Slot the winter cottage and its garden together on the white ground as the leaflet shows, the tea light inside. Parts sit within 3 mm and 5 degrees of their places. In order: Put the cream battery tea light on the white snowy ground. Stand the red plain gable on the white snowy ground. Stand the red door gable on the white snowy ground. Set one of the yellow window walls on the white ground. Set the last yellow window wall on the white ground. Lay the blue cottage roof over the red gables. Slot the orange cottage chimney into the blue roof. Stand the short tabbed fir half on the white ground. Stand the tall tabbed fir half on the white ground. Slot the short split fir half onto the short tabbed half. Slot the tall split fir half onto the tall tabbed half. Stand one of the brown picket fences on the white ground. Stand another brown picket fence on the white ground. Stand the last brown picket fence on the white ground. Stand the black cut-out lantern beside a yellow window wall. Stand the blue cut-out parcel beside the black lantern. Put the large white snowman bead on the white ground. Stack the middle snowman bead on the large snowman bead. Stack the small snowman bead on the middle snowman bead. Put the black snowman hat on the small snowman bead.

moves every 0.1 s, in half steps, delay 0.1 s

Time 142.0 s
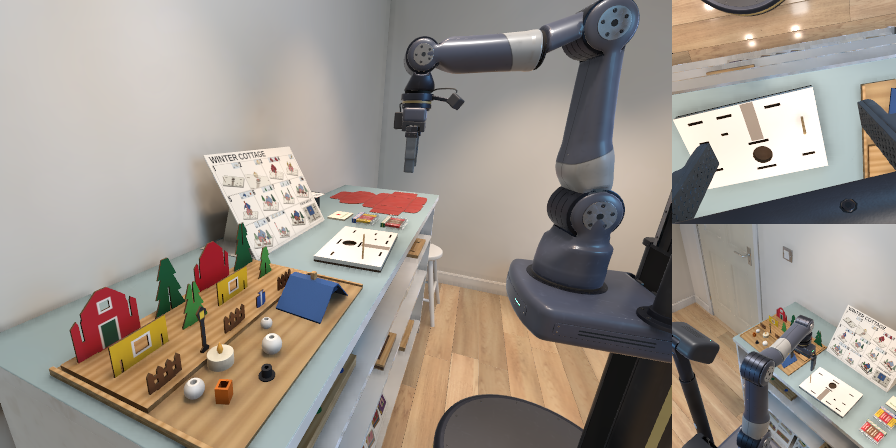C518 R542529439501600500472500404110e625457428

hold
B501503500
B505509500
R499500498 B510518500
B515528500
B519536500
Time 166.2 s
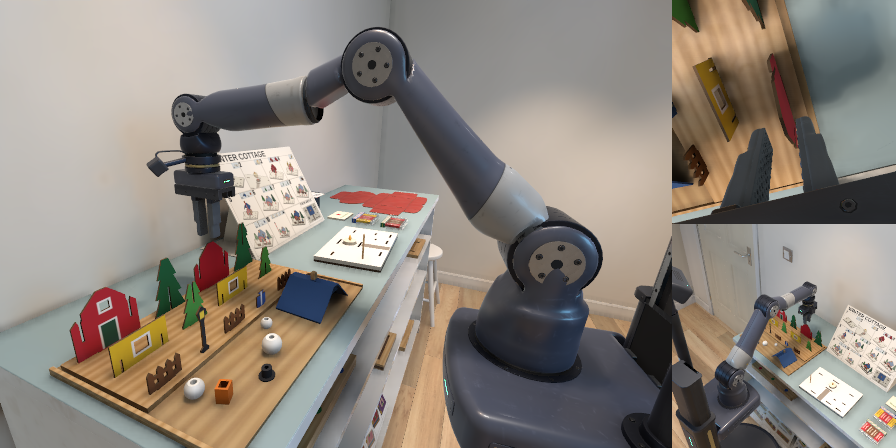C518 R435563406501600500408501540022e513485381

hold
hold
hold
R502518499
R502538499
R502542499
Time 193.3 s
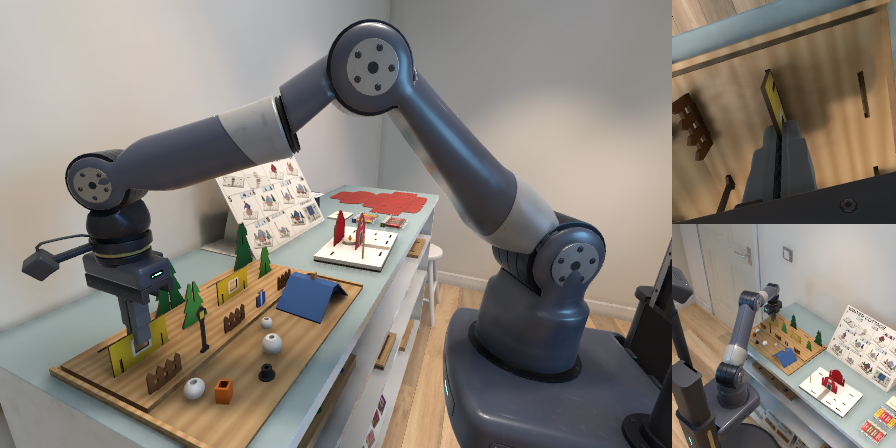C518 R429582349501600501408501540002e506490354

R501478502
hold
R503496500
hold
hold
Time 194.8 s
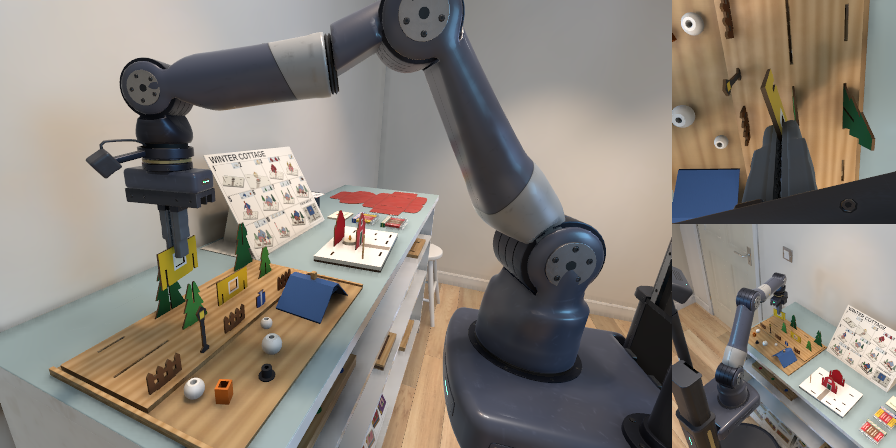C518 R441555366500600500401500516002e521475362

R562482592500464500500
R562486592502462499500
R563490593502462499500
R564494595502462499500
R564498592500462500500
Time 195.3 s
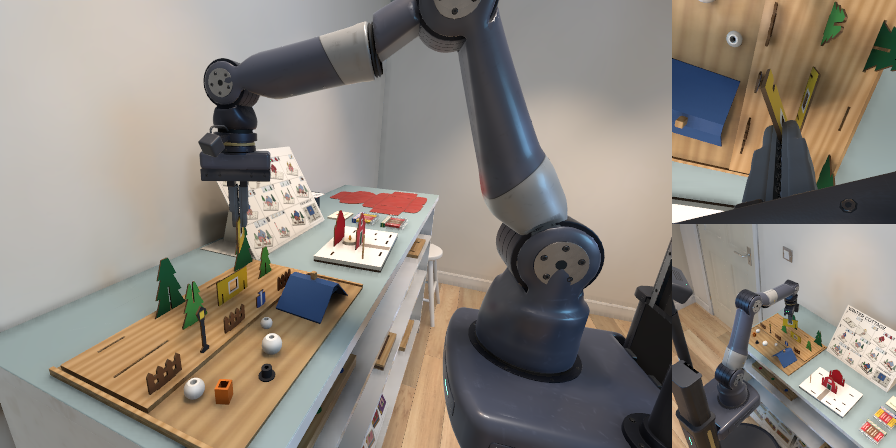C518 R458551391500600500402500481002e535466370

R563498590500462500500
R563500593503464500500
R563504593503462500500
R562506592502462499500
R563506593502462499500
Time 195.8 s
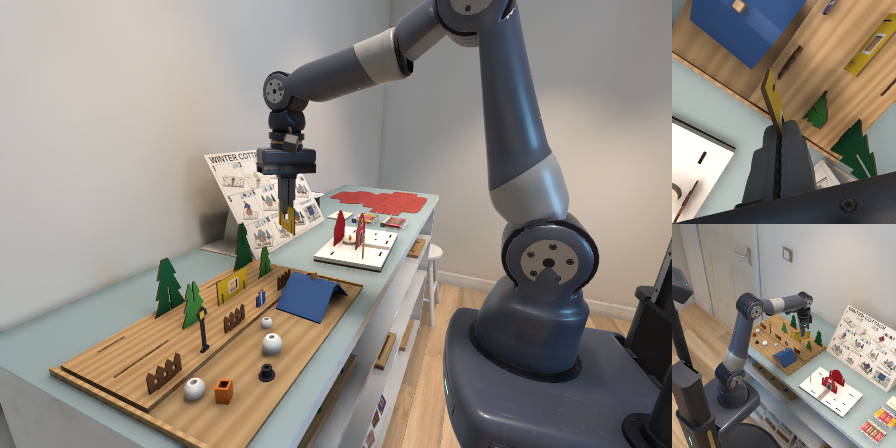C518 R476551416500600499415499447002e545463377

R563508593502462499500
R564510592502462499500
R564512592502462499500
R563514590502464499500
R559516588502464499500
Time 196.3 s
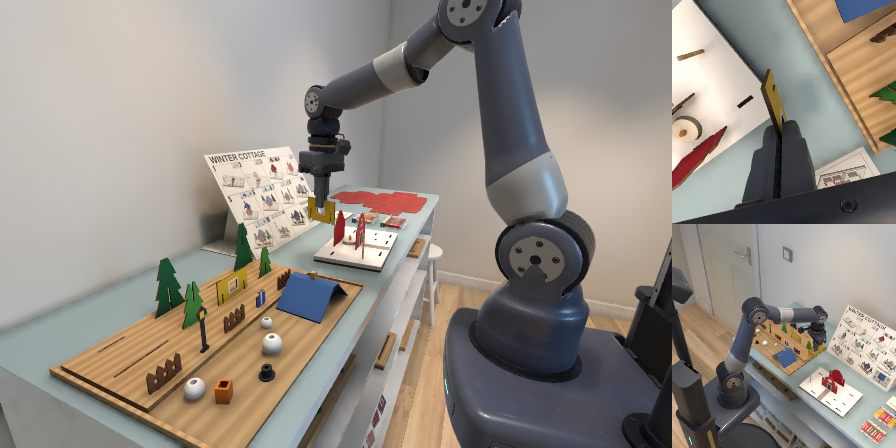C518 R492554438500600499436500423002e550463386

R555516584502466499500
R550516573502470499500
R543518561502474499500
R533518545500480500500
R522516531500488500500
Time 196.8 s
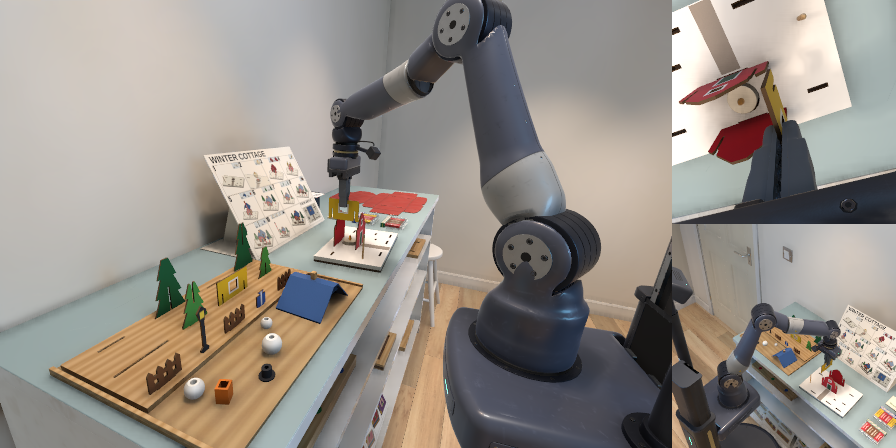C518 R507559461501600499463500407002e551467396

R510508515502494499500
R502502503
hold
hold
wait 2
R499500496
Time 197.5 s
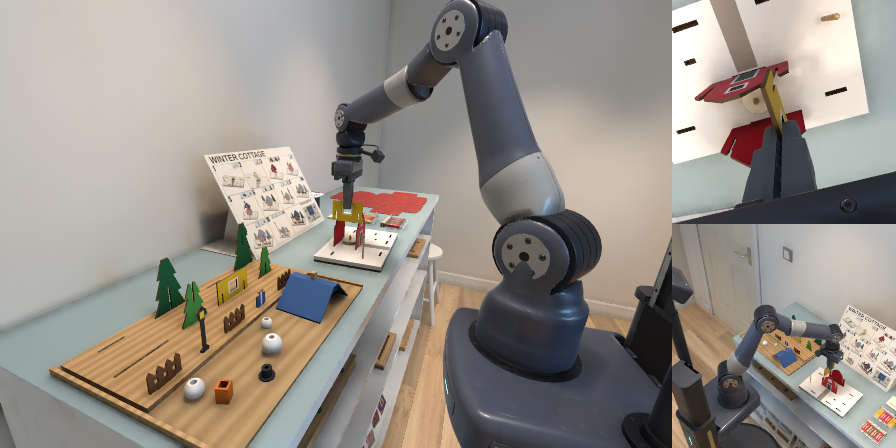C518 R509561464501600500467500406002e551468399

hold
R500500497
hold
hold
R502506499
R503514500
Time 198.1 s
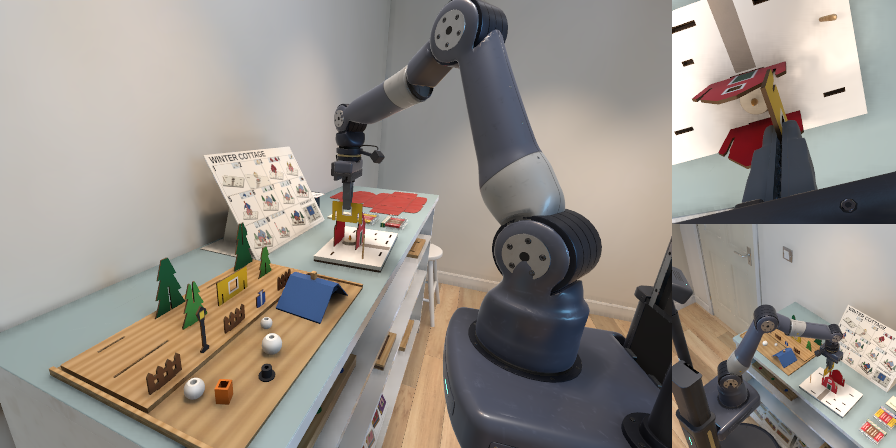C518 R509561463501600500467500406002e551468399

R503520500
R502520499
R502522499
R502526499
R500524500
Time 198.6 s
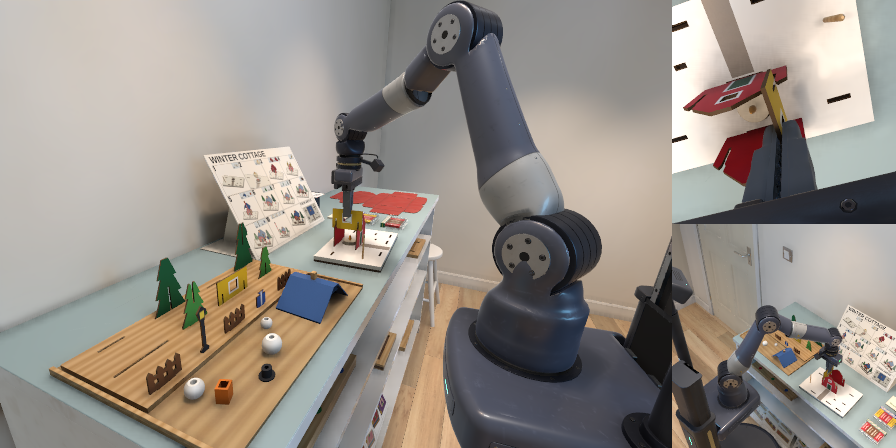C518 R509567463501600500467500406002e550469400

R500522500
R502518499
R502516499
R502514499
R502516499
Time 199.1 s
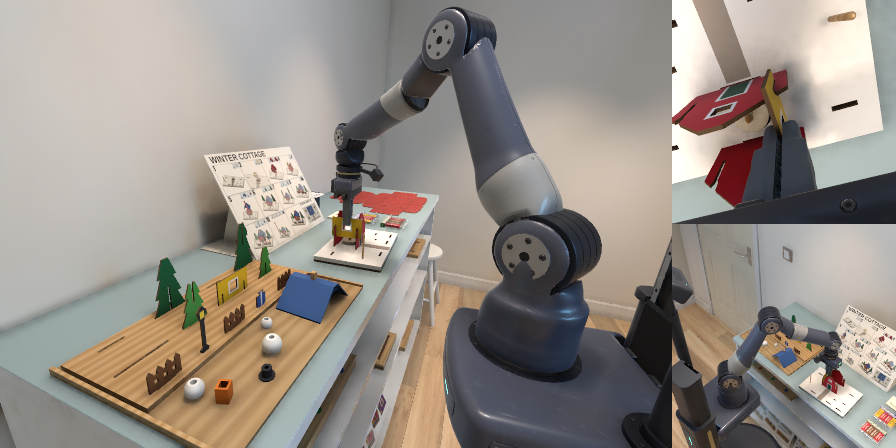C518 R509573463501600500467500406002e549471402

R502520499
R500526500
R500526500
R500522497
R500512497
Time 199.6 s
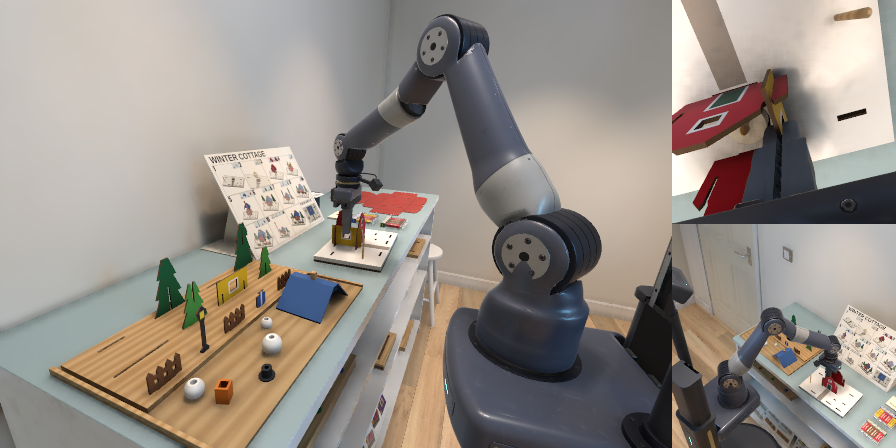C518 R509579463501600500467500406002e547473405

hold
hold
hold
R500502500498500501511
hold
R502502499500500500500
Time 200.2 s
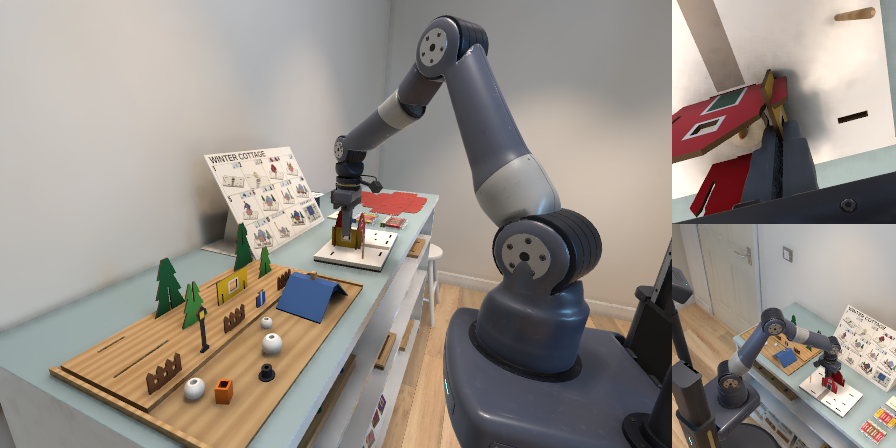C518 R509580463501600499467499406008e547473405

R502498499
R500486500
R500466500
R497450492500504500500
R488442481500512500500
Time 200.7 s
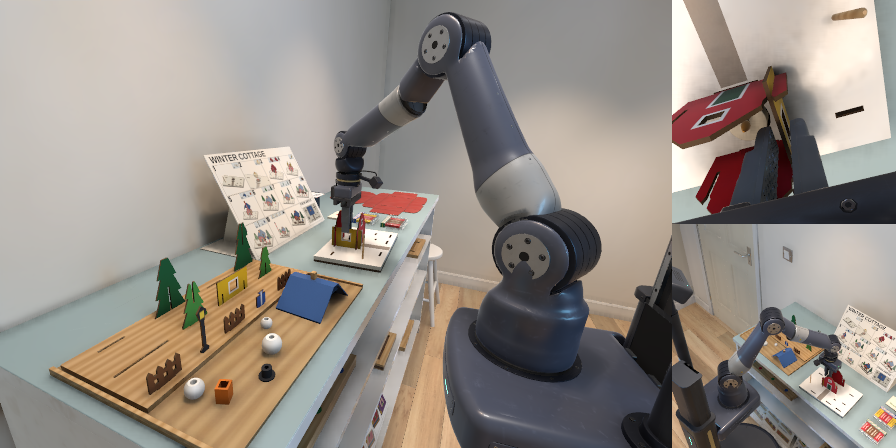C518 R509577463501600499467500406013e548472404

R474448467500520500509
R463464456500530500500
R456478448498534501500
R455484446500536503500
R457490445501536502500
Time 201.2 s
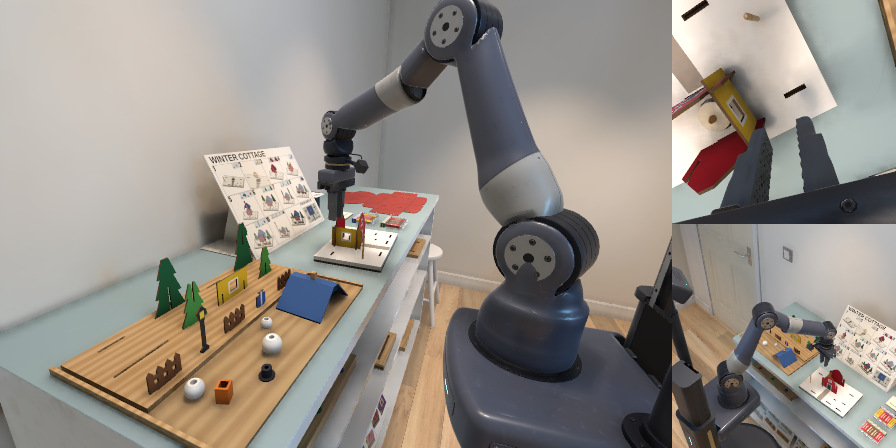C518 R501566454501600499448500415022e548468396

R457494445500538500500
R455498446498538501500
R455498446498536501500
R457500445500536500500
R457502445500536500500
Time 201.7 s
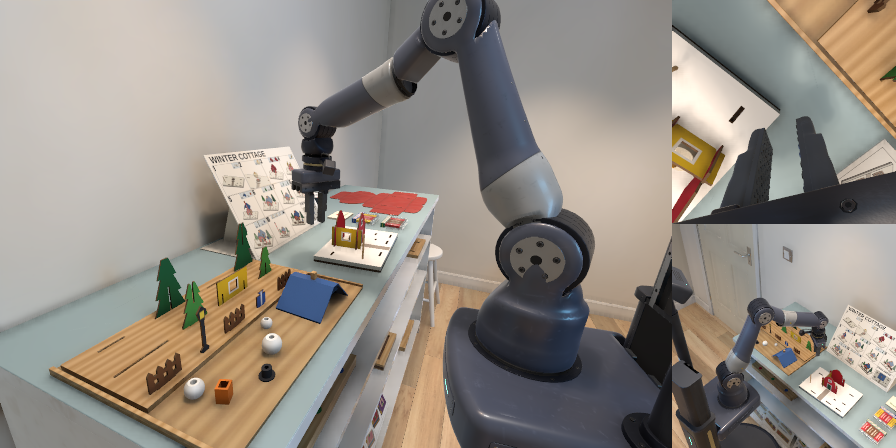C518 R488564439500600500421500438022e544467389

R455504446498536501500
R455502446500536503500
R458504446500536503500
R457506445498536501500
R455506446498536501500
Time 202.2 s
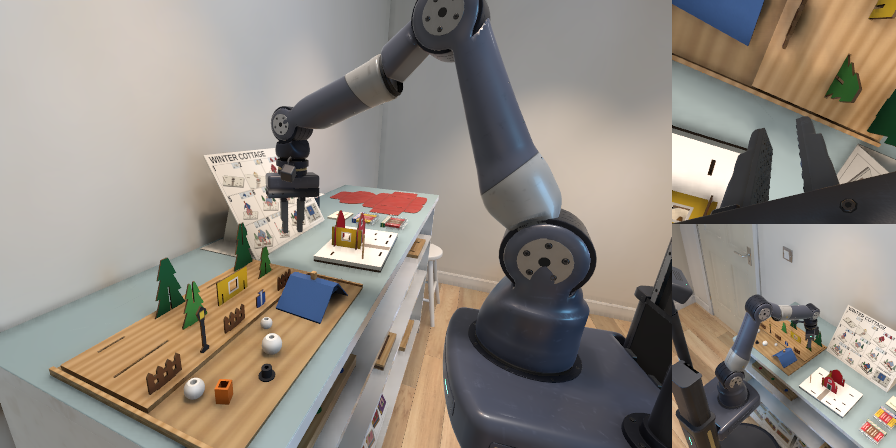C518 R475566423500600500404500472022e539467384

R456506448500536500500
R456508448500536500500
R458510446498536501500
R458512446498536501500
R458512446500536500500
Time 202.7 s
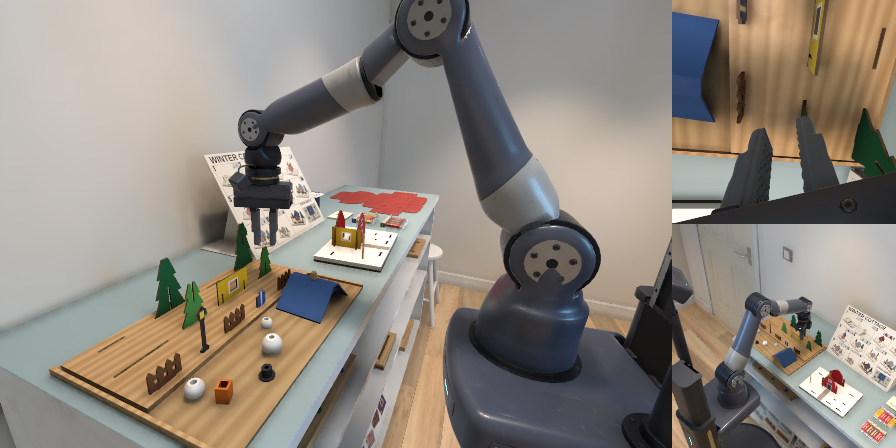C518 R463568410500600500400500503022e532470380

R458514446500536500500
R461516450498534501500
R465518459498528501500
R475518469499522498500
R485514481500514500500
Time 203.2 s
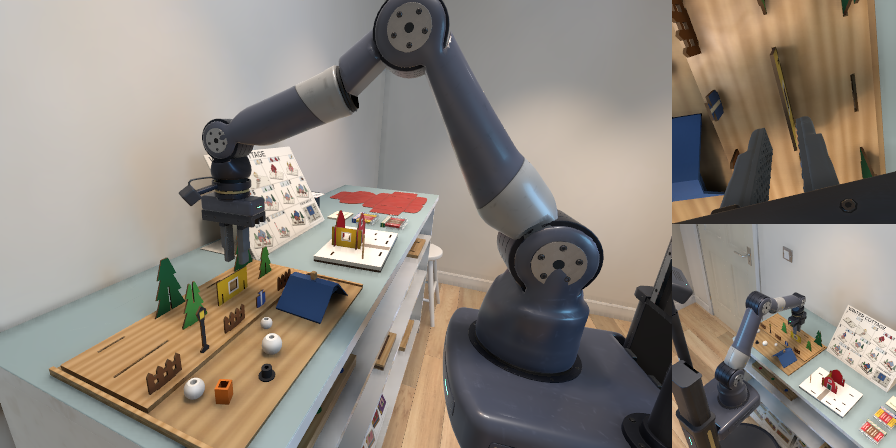C518 R451573396501600500407501536022e523475376

hold
R502500499
hold
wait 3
R504498502
hold
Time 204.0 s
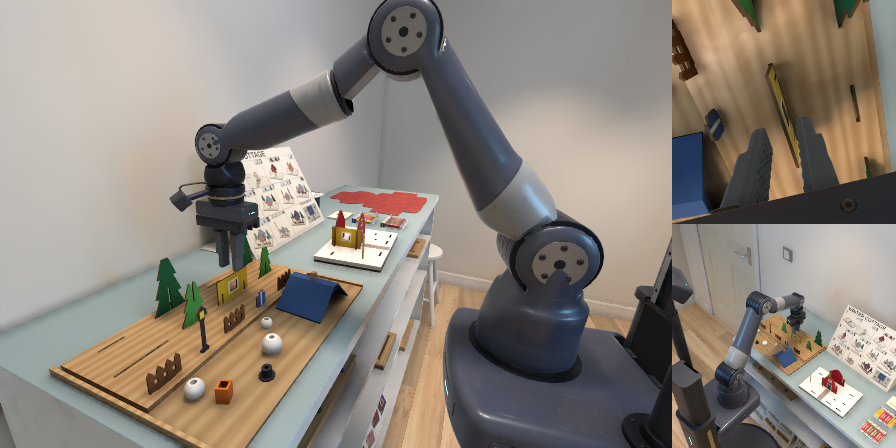C518 R449574394501600500408501540022e521476375

hold
hold
R501516502
R501532502
R501534502
R502526499
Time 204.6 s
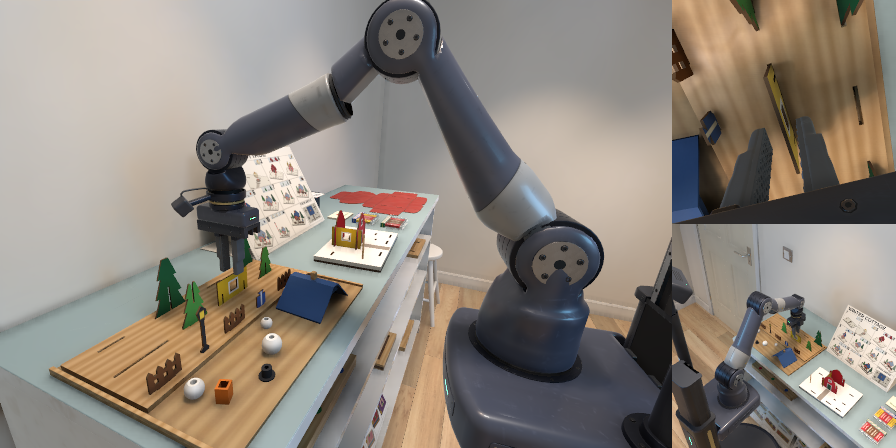C518 R450577395501600500408501540022e520477375

R502518499
R503512500
R501504502
hold
R503498500500500500478
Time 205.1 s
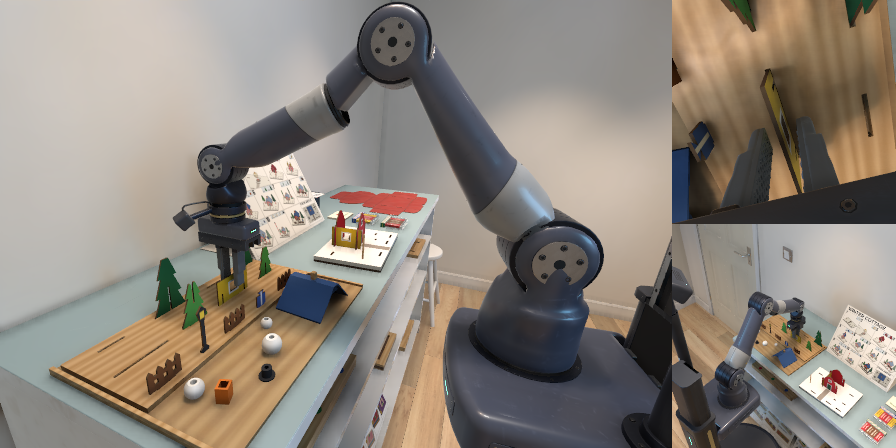C518 R450583395501600500408501540022e518479376

hold
hold
hold
hold
R500492500
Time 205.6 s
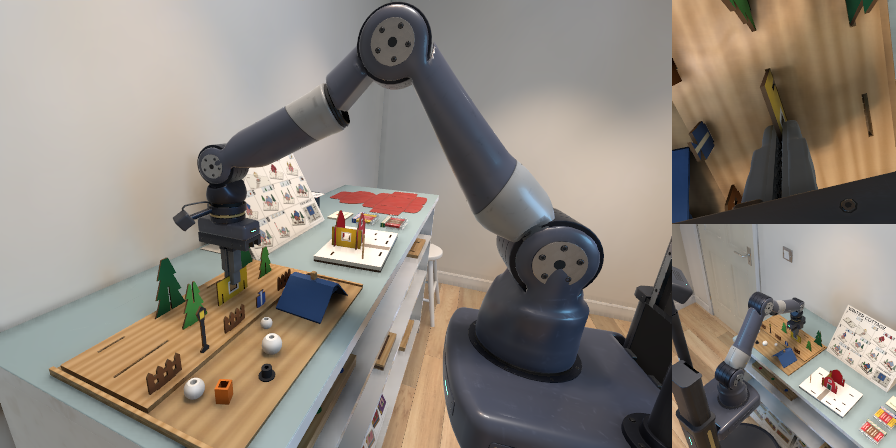C518 R450583395501600500408501540002e518479376

R500484500
R503480500
R503480500
R503486500
hold
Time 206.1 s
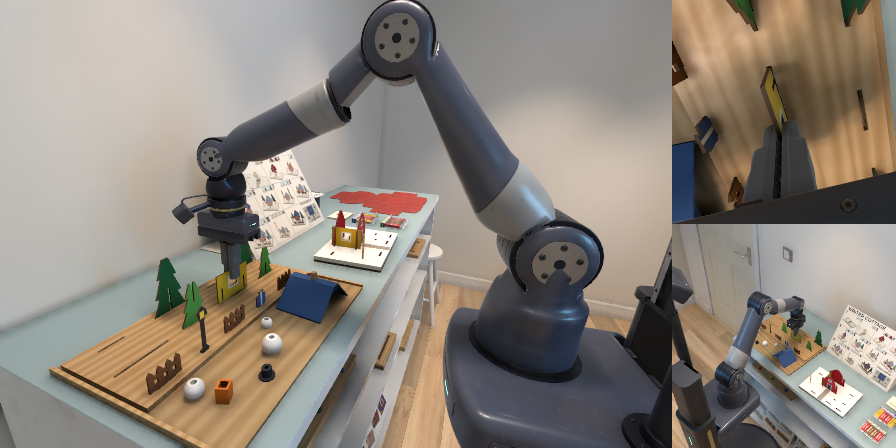C518 R450580395501600500408501540002e520478375

hold
hold
R503482500
R505464503500498500500
R509450511500494500500
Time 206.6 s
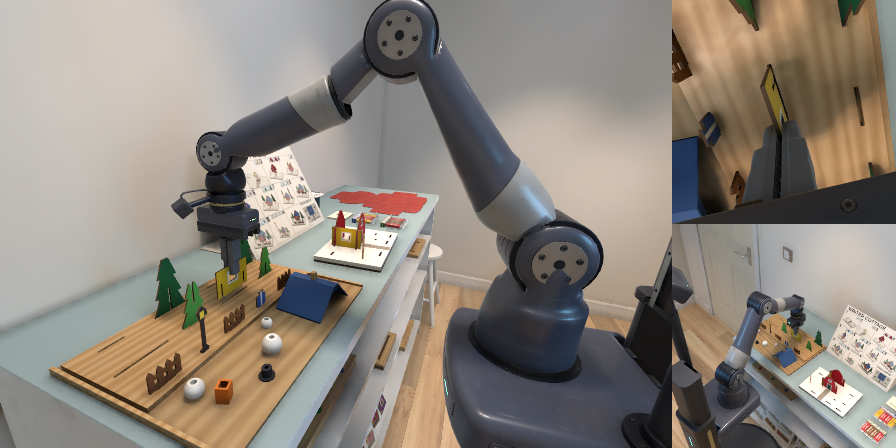C518 R450578395501600500408501540002e520477375

R516444520500490500500
R528438536498482501500
R539436550500474500500
R547444560500468500500
R549454563500464500500
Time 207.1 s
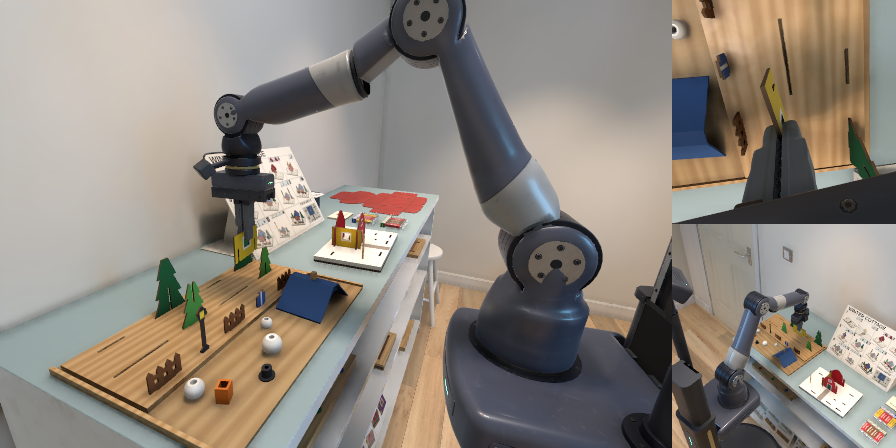C518 R456561404500600500403500523002e529471377

R550462567500464500500
R550468567500464500500
R550474567502464499500
R550476567502464499500
R552482566500464500500
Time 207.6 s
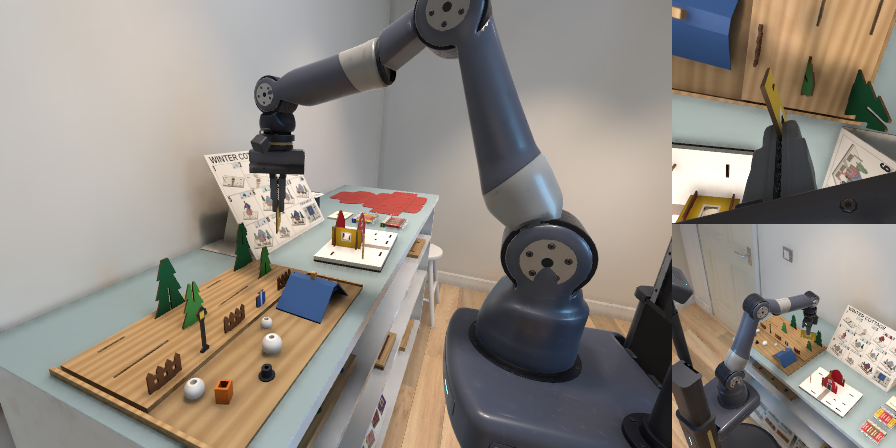C518 R470552422500600500401500489002e539466381

R553484568500464500500
R549486566502464499500
R550490567503462500500
R550492567502464499500
R550494567502464499500
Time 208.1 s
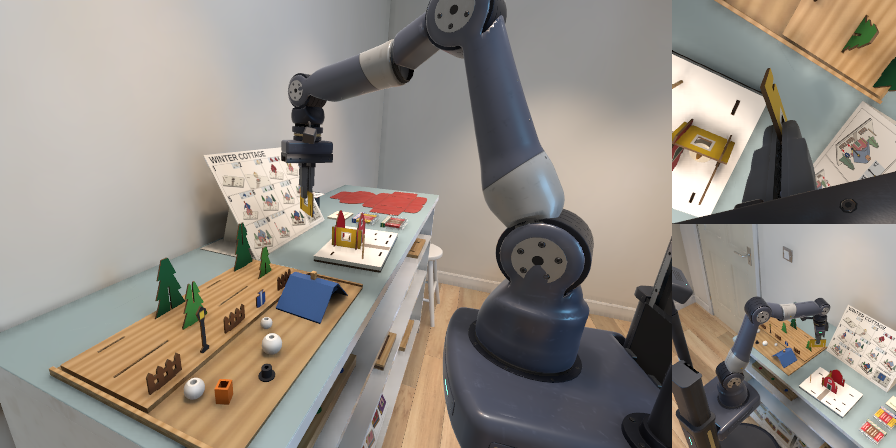C518 R484548440500600500410500456002e545465387

R550498567502464499500
R551498565500464500500
R552500566500462500500
R550504567502462499500
R549508566502464499500
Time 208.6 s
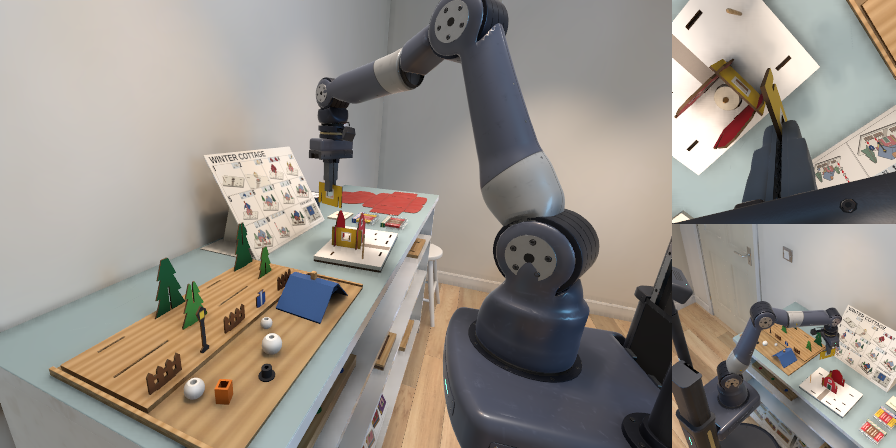C518 R498548458500600499431499427002e549467394

R549510566500464500500
R551516565500464500500
R549524563502466499500
R540532555502470499500
R532538541502476499500
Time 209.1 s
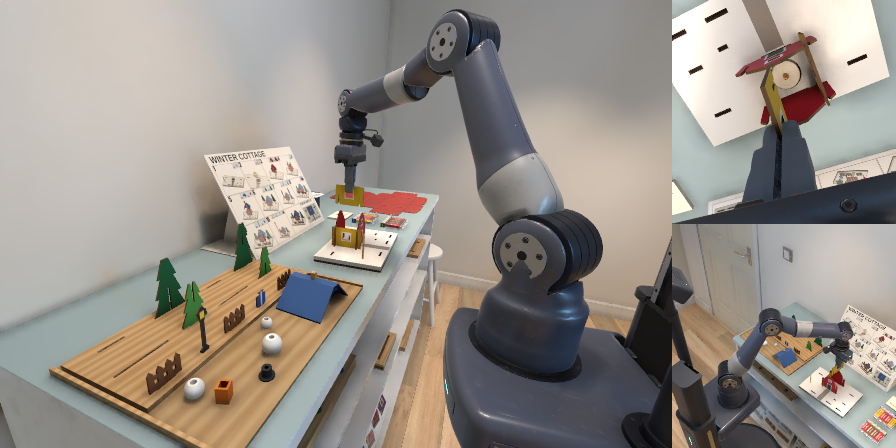C518 R510552474500600499456499410002e551471404

R519538524502486499500
R508534507
R501518502500500500500
R502506499
hold
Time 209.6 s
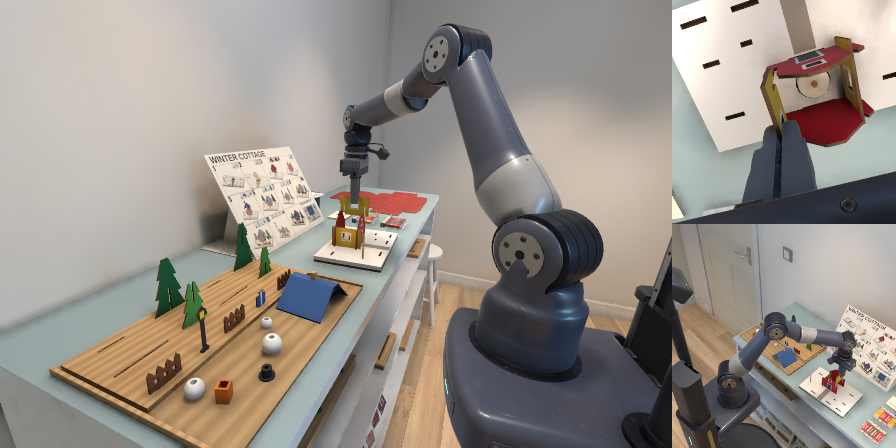C518 R515561480501600499467500406002e551474410

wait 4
R500498497
hold
hold
hold
R500506497
R500514497
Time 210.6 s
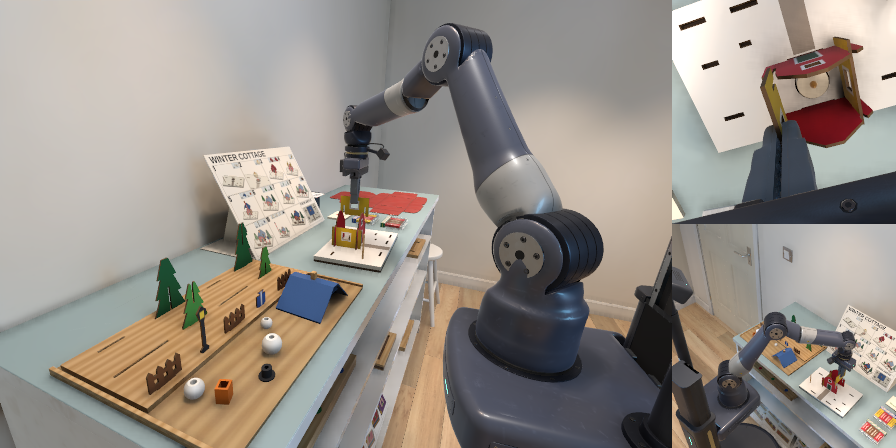C518 R515561480501600499467499406002e551474410

R500520500
R500520500
R502522499
R502524499
R502524499
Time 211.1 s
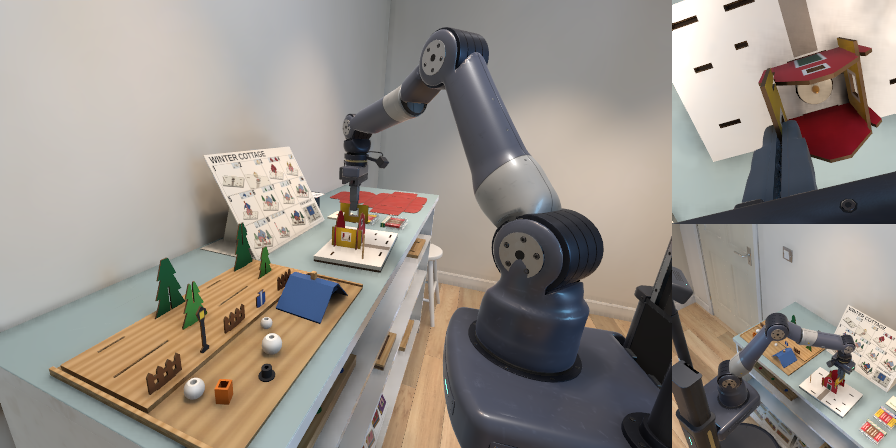C518 R515567480501600499467499406002e550476411

R502522499
R500518497
R500516500
R500514500
R502516499
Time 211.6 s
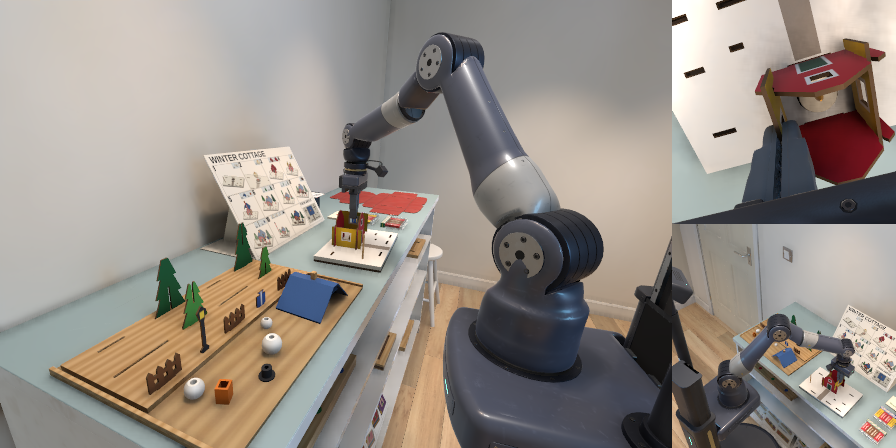C518 R514573480501600499467499406002e549477413

R500520497
R502526499
R502524499
R502520499
R500512500
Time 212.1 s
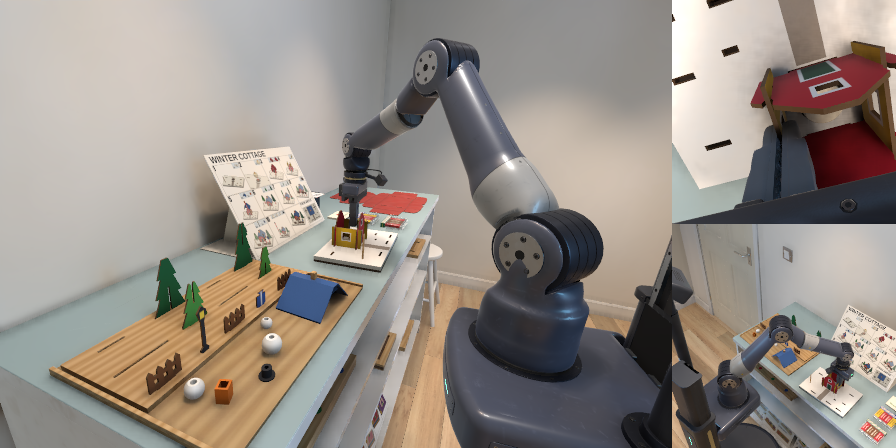C518 R515579480501600499467499406002e548479415

hold
hold
hold
R500502497500500500511
hold
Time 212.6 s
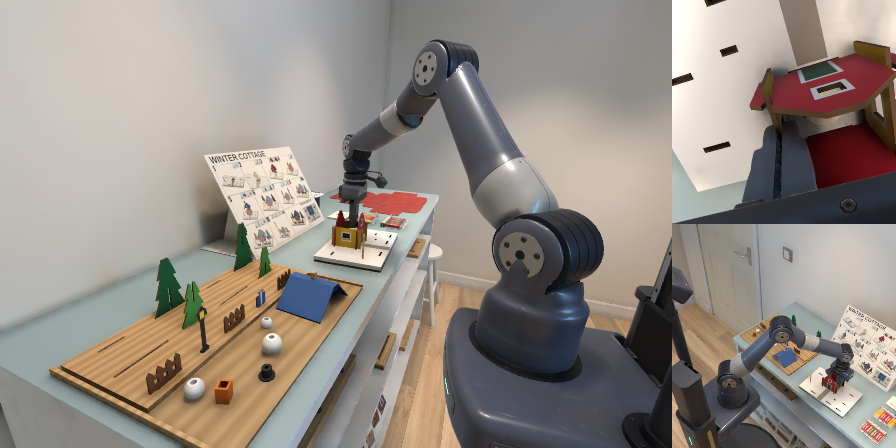C518 R515580480501600499467499406003e548479415

hold
hold
R502486499
R502466499
R501448494
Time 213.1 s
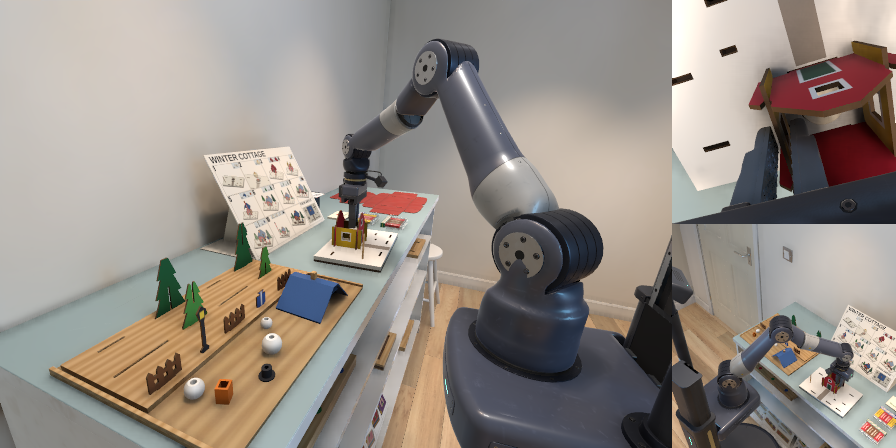C518 R515578480501600499467499406013e548479415

R496436485
R490436465500502500516
R483444437500504500500
R479458415500504500500
R476472402501504502500
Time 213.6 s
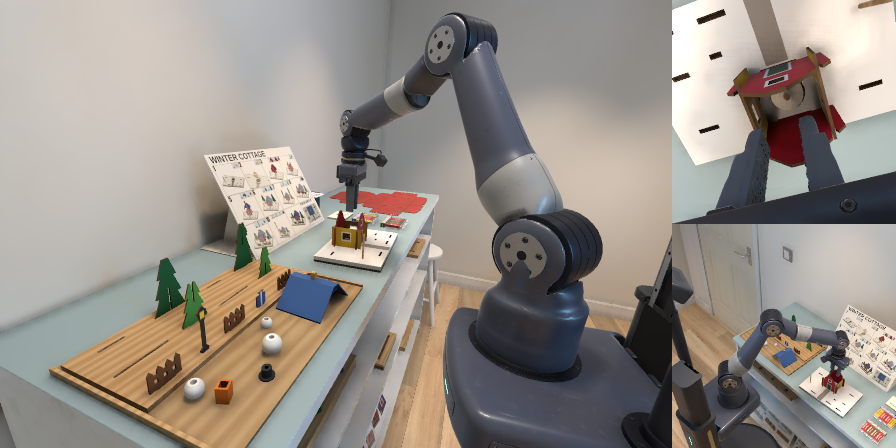C518 R512563470501600499465500406029e551472405

R474484399501504502500
R473492397500504500500
R474498399498506501500
R473502397498506501500
R474506396498504501500
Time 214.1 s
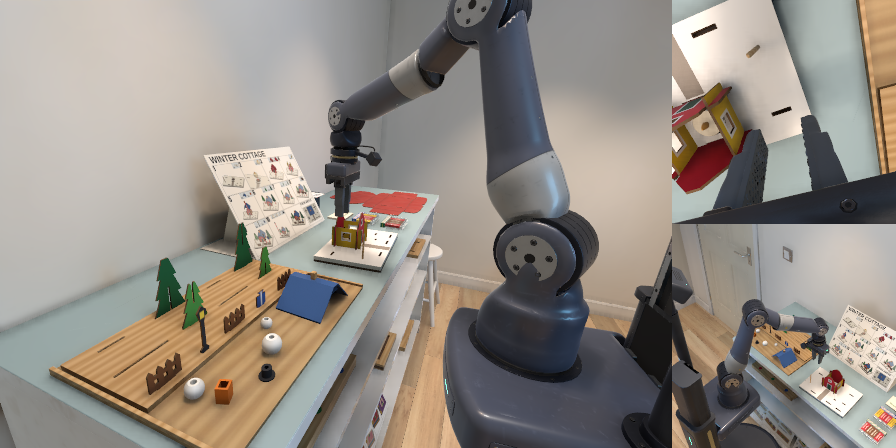C518 R505560445500600501461501408029e554463388

R473510397498504501500
R473512397497506500500
R475516400499506498500
R476518402
R477520406497504500500
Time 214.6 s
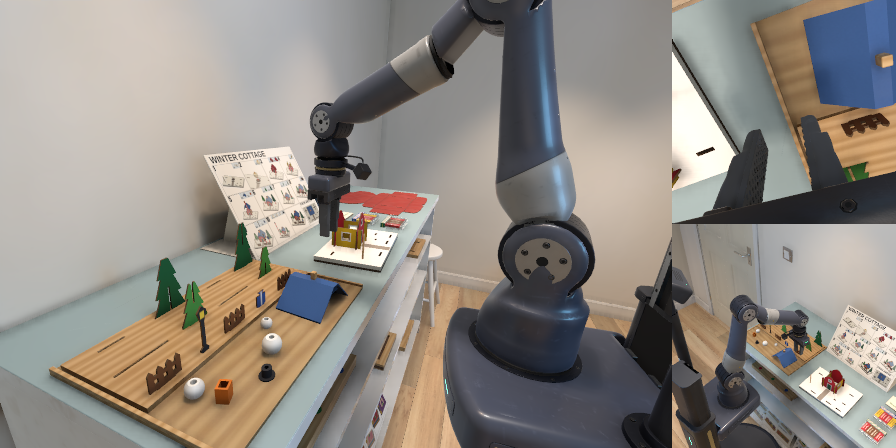C518 R496564415501600501457501410029e555459376

R477520416497504500500
R482522428498504501500
R485522446
R490522462
R493516478499502498500
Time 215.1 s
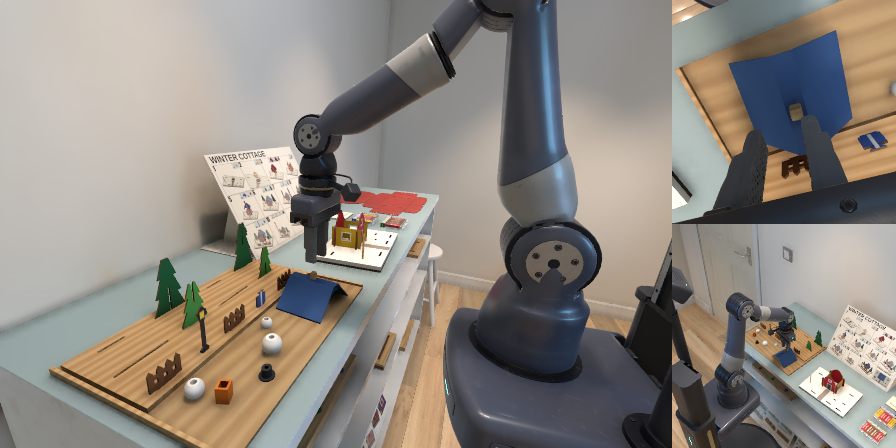C518 R491570395501600500454501411029e553459370

R498506491
hold
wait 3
R501500502
hold
hold
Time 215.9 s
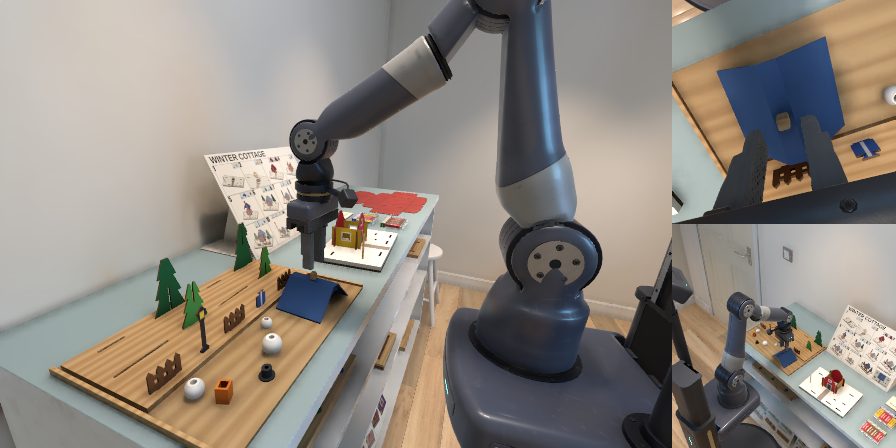C518 R490571393501600500453501412029e551460370

hold
R503512500
R504526502
R503528500
R503524500
R500516500
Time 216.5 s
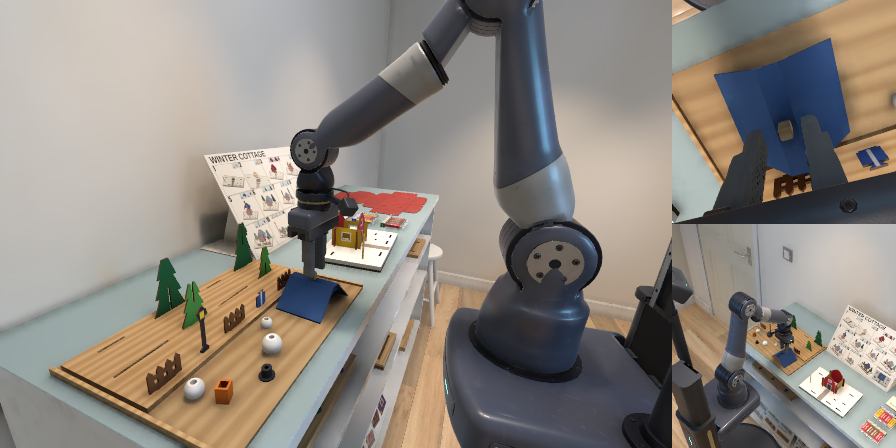C518 R490575393502600500453501412029e549461371

R500510500
hold
hold
R501500502500500500471
hold
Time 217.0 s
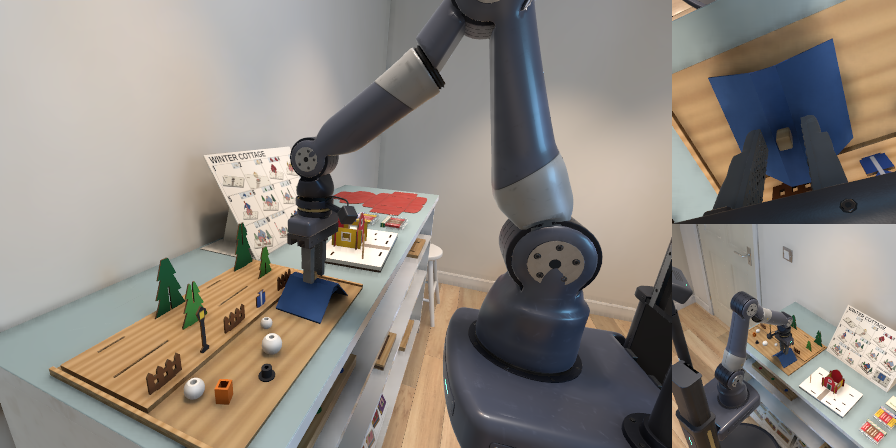C518 R490578393502600500453501412029e547461372

hold
hold
hold
hold
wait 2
R503482500
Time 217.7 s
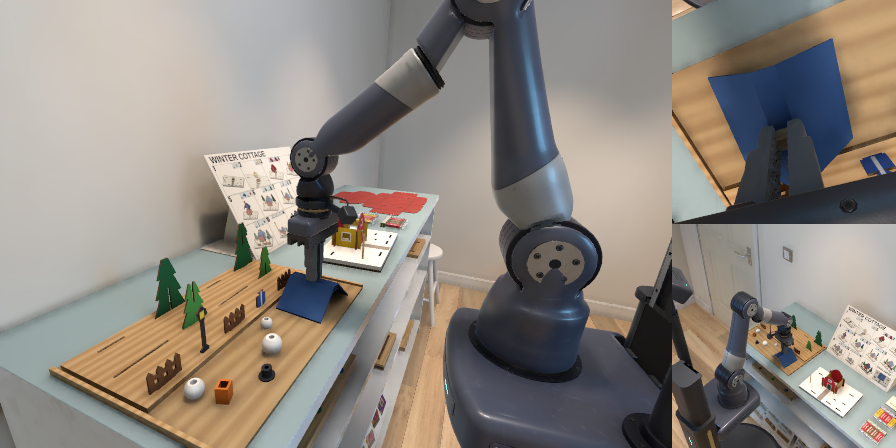C518 R490579393502600500453501412009e547461372

R501462502
R503448510500498503500
R509442524
R514442547500498500500
R519444569500496500500
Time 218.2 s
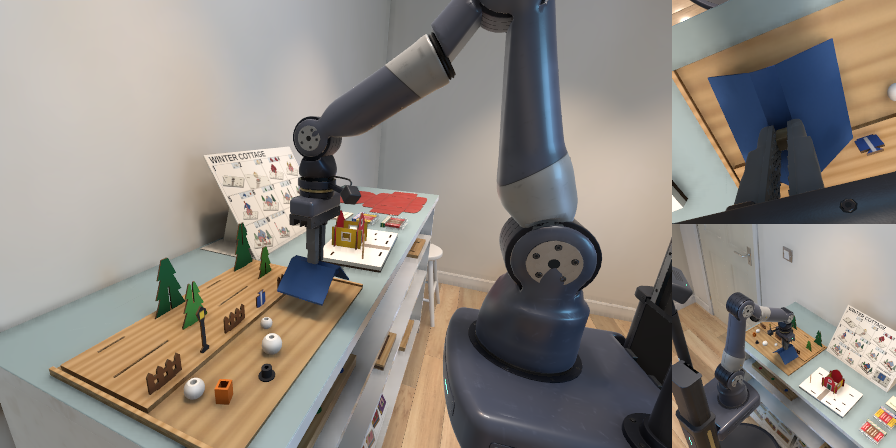C518 R491568396500600500454500411009e554459370

R522450587500496500500
R526454594502496499500
R528462600503494500500
R527466603503494500500
R527470603502494499500
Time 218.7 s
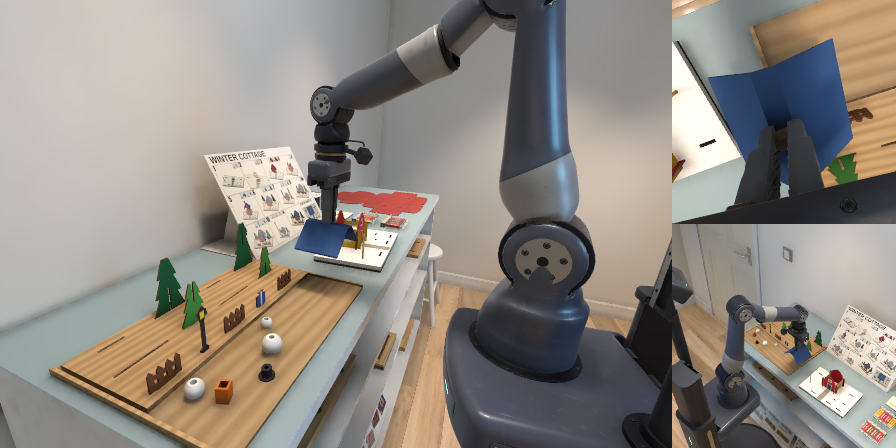C518 R496556416500600499457500410009e559458374

R527474603502494499500
R529478605500496500500
R529480605500496500500
R529486605502494499500
R527492606502494499500
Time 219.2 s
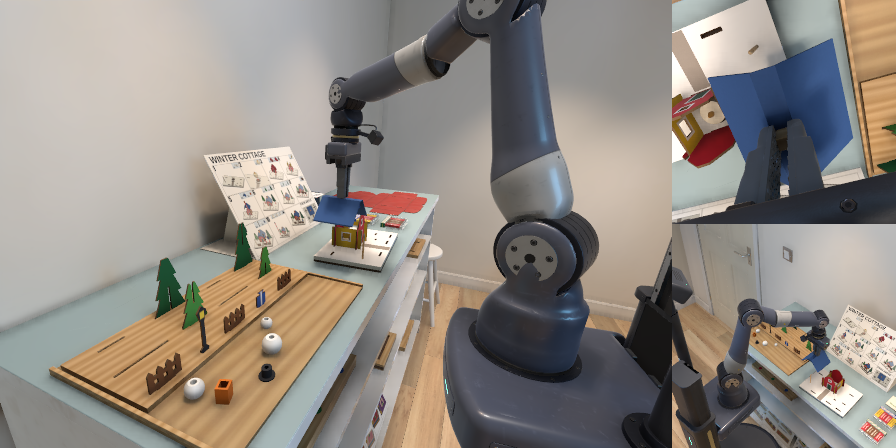C518 R505548447500600499462499407009e556461386

R526502601502494499500
R525516590502496499500
R517538558500498500500
R507554525
R501552504
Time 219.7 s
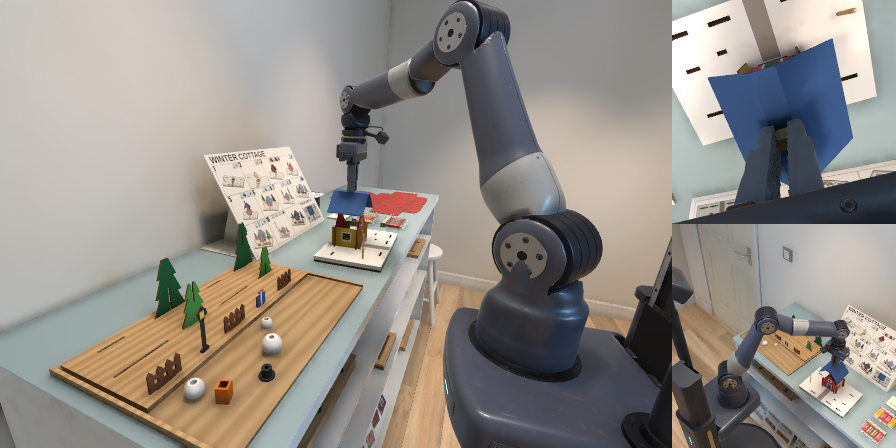C518 R512550470501600499466499406009e553469402

R499540498
R499522498
hold
hold
hold
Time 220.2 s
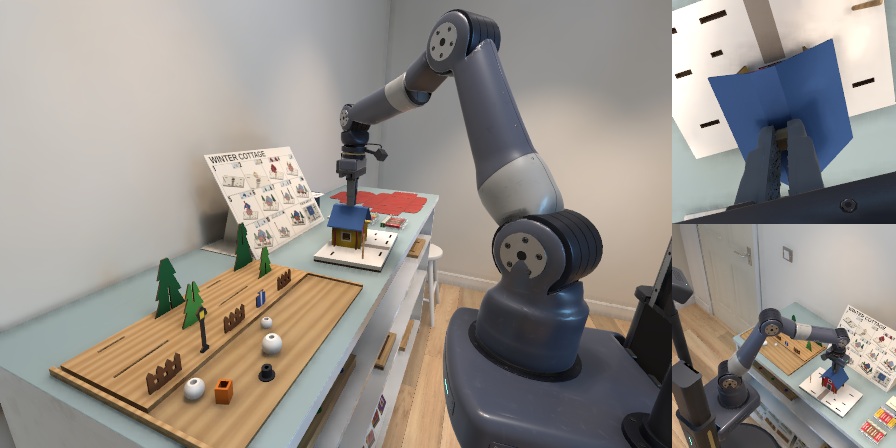C518 R512561472500600499467499406009e551471404

R502498499
hold
R502498496
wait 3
R500504500
R501510502
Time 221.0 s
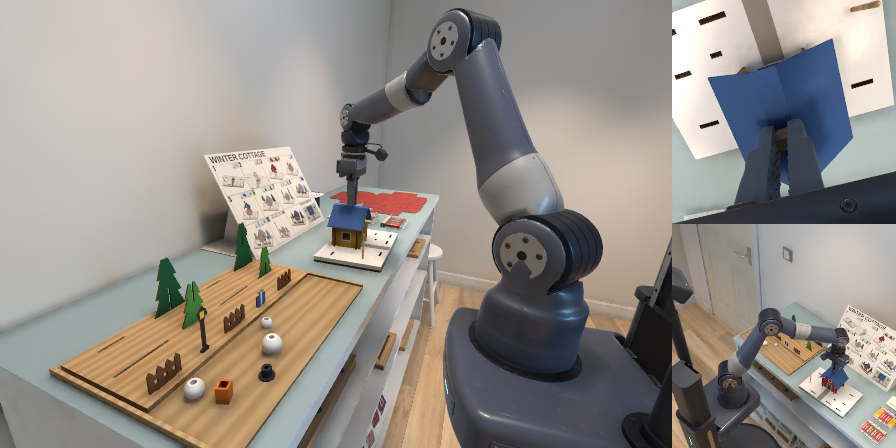C518 R512561471500600499467499406009e552471404

R500512500
R502510499
R502510499
R502510499
hold
